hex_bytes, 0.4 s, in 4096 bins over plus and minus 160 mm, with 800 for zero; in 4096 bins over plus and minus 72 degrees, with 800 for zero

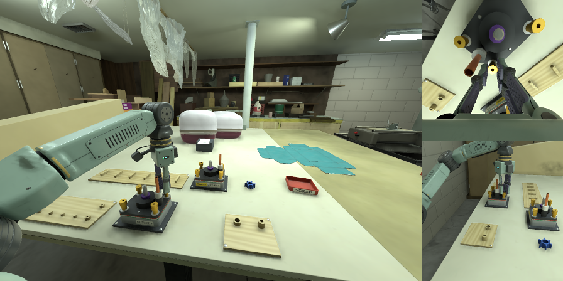R -158 285 420, -1 100 0, -57 0 82, 18. Base. Camera 376, 0 28 96, 100 0 0

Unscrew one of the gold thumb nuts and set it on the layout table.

8188048058027FE744E6F800800800
